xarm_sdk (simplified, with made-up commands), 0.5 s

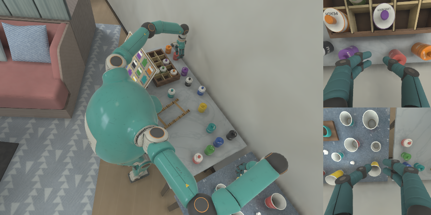R 334 -542 1109, -1 0 -100, 0 100 0, 25, tips 0 -21 145, 12 20 147, -12 20 147. L 597 423 900, -1 -1 -100, 11 99 -1, 25, tips 0 22 146, 12 -21 146, -12 -20 147. Base. Camera -148 -491 1970, 31 43 -85, 88 -47 9
right.set_servo_cartesian([333.8, -542.1, 1108.7, -180.0, -0.8, -180.0])
right.set_gripper_position(166)
right.move_thumb(0.0, -21.3, 145.3)
right.move_index(11.5, 20.4, 146.7)
right.move_middle(-11.5, 20.4, 146.7)
left.set_servo_cartesian([596.5, 423.3, 900.1, -179.2, -0.5, 173.5])
left.set_gripper_position(169)
left.move_thumb(0.0, 21.7, 145.6)
left.move_index(11.5, -20.6, 146.4)
left.move_middle(-11.5, -20.4, 146.5)
base.move(0.0, 0.0, 0.0)

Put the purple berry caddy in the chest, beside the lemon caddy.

right.set_servo_cartesian([333.9, -542.3, 1108.5, -180.0, -0.8, -180.0])
right.move_thumb(0.0, -21.8, 144.7)
right.move_index(11.5, 20.8, 146.9)
right.move_middle(-11.5, 20.8, 147.0)
left.set_servo_cartesian([611.2, 321.6, 892.2, -180.2, -0.4, 155.2])
left.set_gripper_position(166)
left.move_thumb(0.0, 21.1, 145.2)
left.move_index(11.5, -20.5, 146.3)
left.move_middle(-11.5, -20.7, 146.6)
